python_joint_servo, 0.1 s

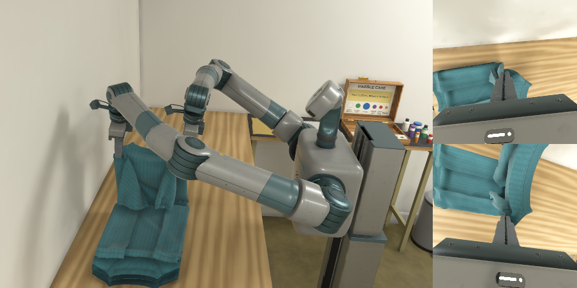R joints 120 20 -91 106 -71 99 -98, 530 -59 286, 17 -16 -97, 6 -98 17, 2. L joints 109 6 -89 52 -72 86 -128, 759 -43 293, 13 -28 -95, 5 -96 29, 3. Torso joints 600. Base. Camera 390 1233 977, 2 -90 -44, -100 -5 6
right.servo_j([2.089, 0.341, -1.594, 1.854, -1.247, 1.729, -1.718])
right.gripper.move(0.002)
left.servo_j([1.901, 0.100, -1.558, 0.905, -1.249, 1.502, -2.227])
left.gripper.move(0.003)
torso.move(0.600)
base.move(0.000, 0.000, 0.000)

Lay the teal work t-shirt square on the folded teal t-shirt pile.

right.servo_j([2.073, 0.277, -1.600, 1.823, -1.251, 1.717, -1.689])
left.servo_j([1.877, 0.188, -1.546, 1.004, -1.249, 1.468, -2.217])
left.gripper.move(0.000)
